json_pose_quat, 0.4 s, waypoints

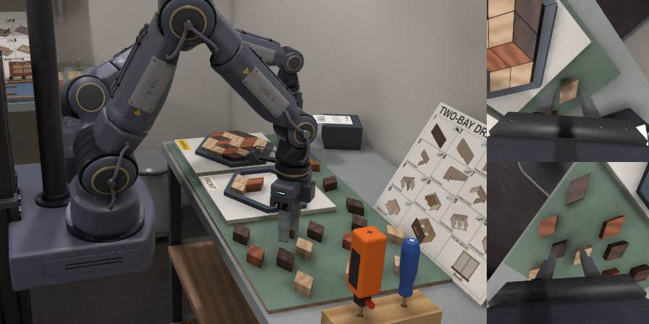R 411 -288 74, 0 0 -100, 69 73 0, 46. L 648 320 48, 0 0 -100, 75 66 0, 46. Base. Camera -65 -1374 707, 30 87 -38, 95 -32 3
{"right": {"position": [0.411, -0.288, 0.074], "rotation": [0.001, -0.369, -0.929, -0.001], "gripper": 0.046}, "left": {"position": [0.648, 0.320, 0.048], "rotation": [0.001, -0.412, -0.911, 0.000], "gripper": 0.046}, "base": [0.000, 0.000, 0.000]}

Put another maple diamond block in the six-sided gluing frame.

{"right": {"position": [0.401, -0.379, 0.069], "rotation": [0.001, -0.470, -0.883, 0.001]}}
